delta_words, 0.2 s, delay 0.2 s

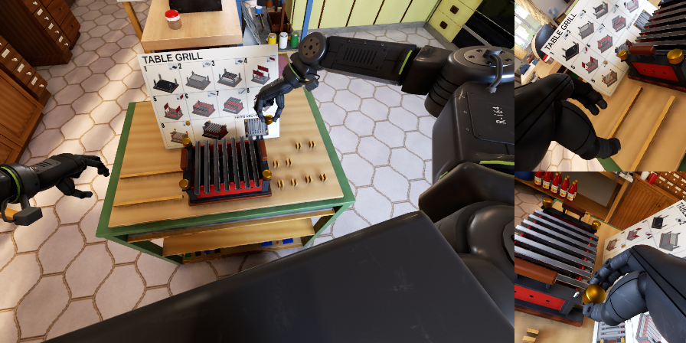R 33 442 443, -6 96 -26, -99 -3 10, 19, tips 13 21 104, 20 53 106, 6 53 105, -8 35 49, -18 34 44. L -362 413 214, 3 99 10, -30 10 -95, 40, tips 13 -13 104, 20 -66 105, 5 -66 105, -9 -34 55, -18 -32 50. Base. Head -18 59. Camera 626, 0 86 51, 100 0 0

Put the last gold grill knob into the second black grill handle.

R left 25 down 20 near 15 ccw 12 close 15t501508498i499494498m500498499r500500500l500500501 L right 0 close 1t500500500i500500500m500500500l500500500 B500500500
